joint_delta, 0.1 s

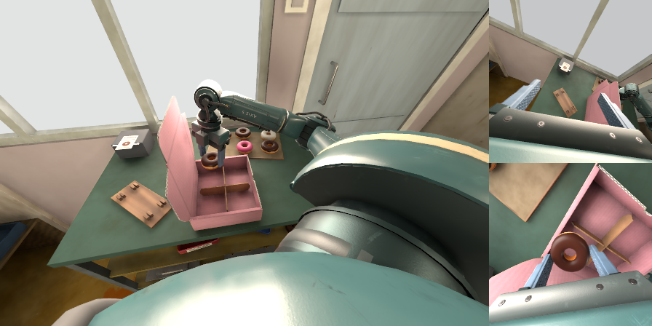R joints 58 51 -49 105 -105 103 122, 464 -259 108, 6 8 -99, -98 -21 -8, 70. L joints 97 48 -44 117 -97 88 47, 453 139 450, 70 -45 -55, -44 -88 16, 110. Torso joints 385. Base. Head -44 44. Camera 89 -57 477, 52 -50 -69, -69 -73 0

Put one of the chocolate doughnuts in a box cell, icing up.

R480487495531488499608498 B500500500
